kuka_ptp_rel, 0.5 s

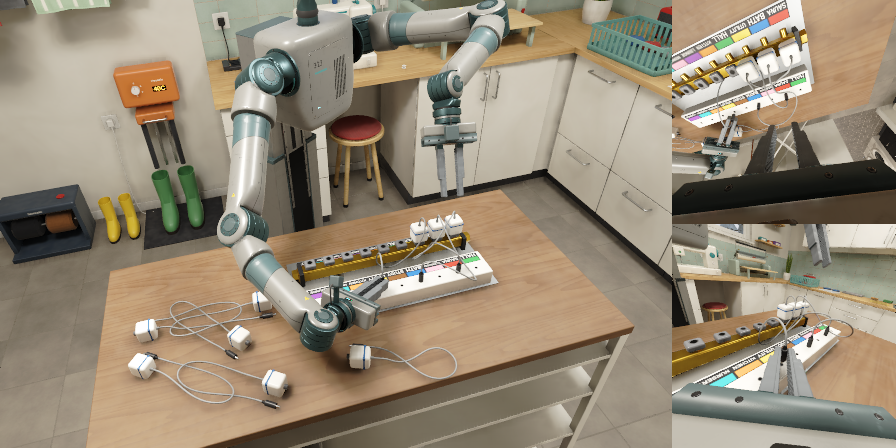R joints 37 47 -24 53 -58 104 -100, 584 -395 84, -6 95 -30, 100 7 1, 12. L joints 103 10 -103 100 -107 52 -129, 640 -163 249, 39 -43 -82, 75 66 1, 29. Torso joints 773. Base. Camera 1066 -1105 949, -51 59 -62, 78 62 -5

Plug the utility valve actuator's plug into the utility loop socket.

R: PTP_REL {A1 -0.19, A2 -0.39, A3 -0.46, A4 -0.82, A5 -0.94, A6 -0.34, A7 -1.13}
R: GRIP(0.0)
L: PTP_REL {A1 -0.02, A2 -0.03, A3 -0.01, A4 -0.07, A5 0.03, A6 -0.01, A7 -0.05}
